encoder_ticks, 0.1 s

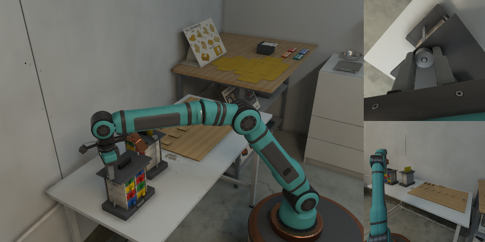R joints -26 30 59 0 90 168, 861 384 207, 0 0 -100, 61 -79 0, 26. Base. Camera 350 1400 1045, 18 -86 -48, -98 -20 -2
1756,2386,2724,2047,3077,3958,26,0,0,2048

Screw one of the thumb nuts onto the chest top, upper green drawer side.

1756,2386,2723,2046,3079,3958,41,0,0,2048
